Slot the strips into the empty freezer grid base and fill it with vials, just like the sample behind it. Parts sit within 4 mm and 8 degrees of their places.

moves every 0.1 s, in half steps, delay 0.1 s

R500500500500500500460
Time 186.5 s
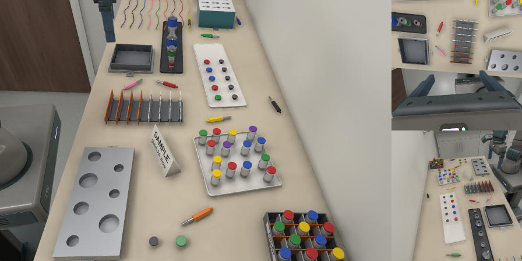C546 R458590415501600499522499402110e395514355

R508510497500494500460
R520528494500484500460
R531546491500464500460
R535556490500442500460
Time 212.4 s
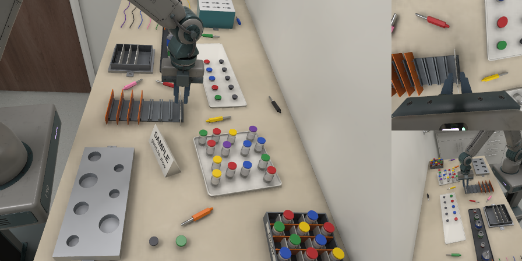C546 R503640410500600500600500504016e440530377

R500528500
R500536500
R500528500
hold
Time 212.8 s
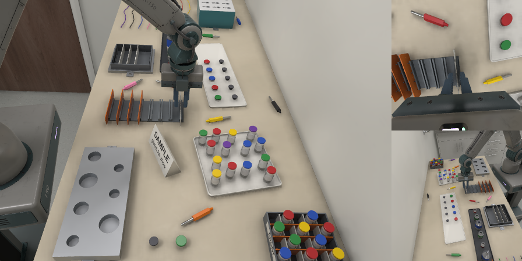C546 R503645410500600500600500504016e441531378

hold
hold
hold
R500500500500500500484
hold
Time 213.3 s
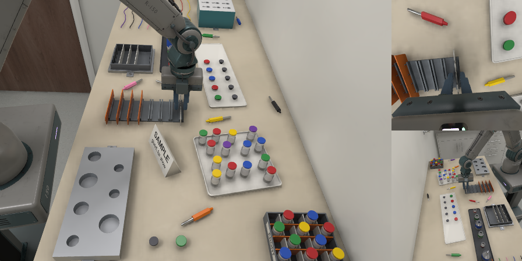C546 R503647410500600501600500504016e442532379

hold
hold
R500486500
R500462500
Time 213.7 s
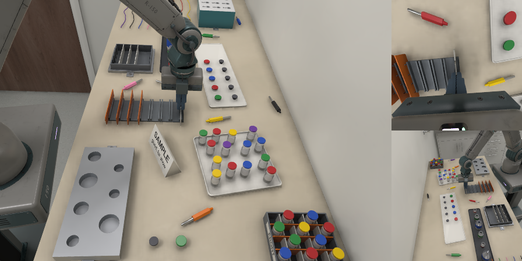C546 R503647410500600500600500504001e442532379

R494442509
R486436523
R469448554
R451470592503498500500
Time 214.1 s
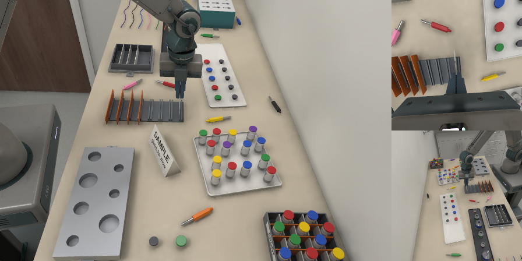C546 R501636413500600501600500503001e438528377

R436488619506498500500
R431498628507500501500
R431500628507500501500
R431500628507500501500
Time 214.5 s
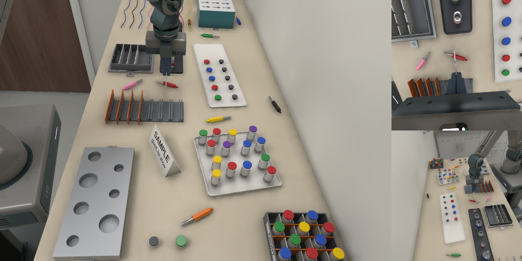C546 R489633436500600504600500504001e433528383

R431500628507500501500e482516555
R432500627507500501500
R438502618506500500500
R446506604506500500500
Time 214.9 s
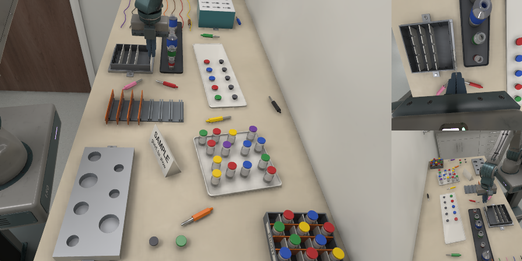C546 R475633462500600508600500504001e429531394

R457512578
R471520553
R485520527
hold
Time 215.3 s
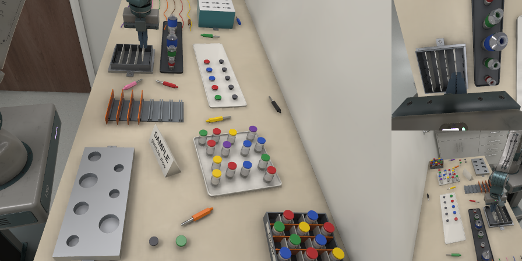C546 R468636476500599510600500504001e428536403

R500502500
hold
hold
R501504499
R501508496
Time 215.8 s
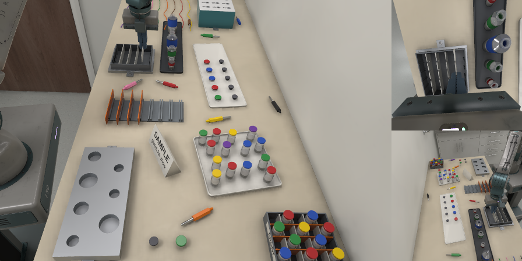C546 R467637477500599510600500504001e428536404

R503514491
R500514489
R500514492497500500500
R500510497494500500500
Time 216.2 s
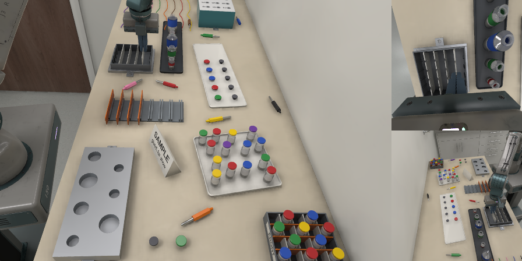C546 R468639476500599510600500504001e429537404

R500514497490500499500
R501514499487500499500
R500518500487500499500
R501524501490500502500
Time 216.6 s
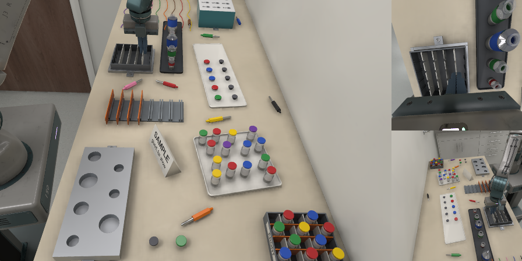C546 R467642476500600505600499504001e429539407

R501524501494500500500
R501518501
R501514501
R500510500
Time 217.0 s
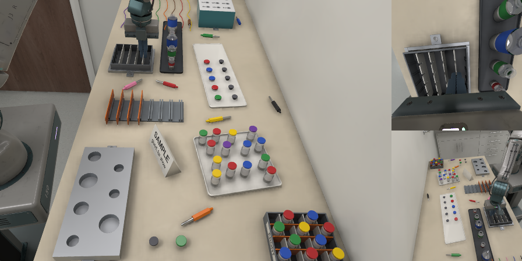C546 R467646476500600500600500504001e429542410

hold
hold
R501504499500500500515
hold
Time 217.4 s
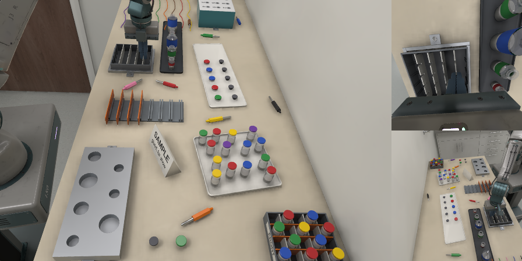C546 R467647476500600501600500504001e430542410

hold
R499498501
R499494501
R500476500
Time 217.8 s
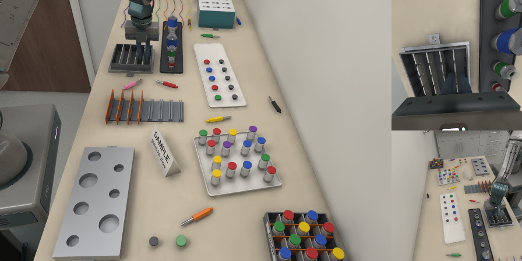C546 R468647476500600500600500504016e430542410

R498456490
R494448458
R488456418
R486474383
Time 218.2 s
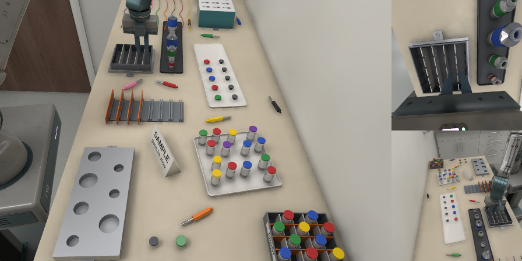C546 R467640471500600501600499504016e428538406

R482488364
R480498355
R480498352
R482500353
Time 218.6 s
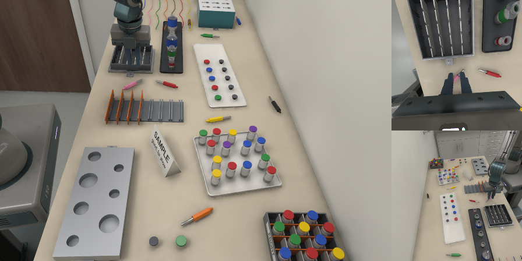C546 R463637444500600501600500504016e422526389

R482500359
R483502371
R486506391
R489514422
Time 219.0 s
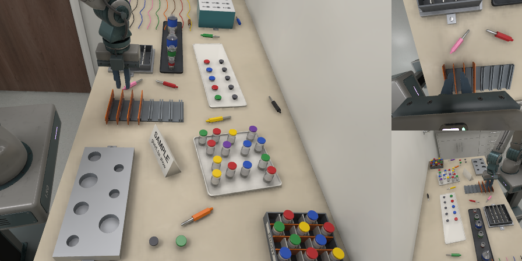C546 R459637417500600501600500504016e414518373

R494520452
R497516477
hold
hold
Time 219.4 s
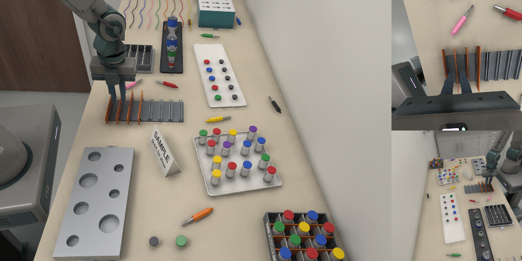C546 R458640408500600501600500505016e412517369

hold
R501506501
R501514501
R501528501
R500536500
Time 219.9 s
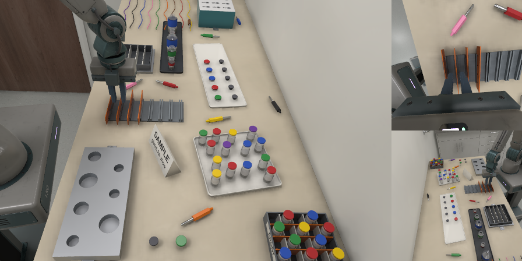C546 R458642408500600501600500504016e413517369

R500526500
R500510500
R500500500
hold
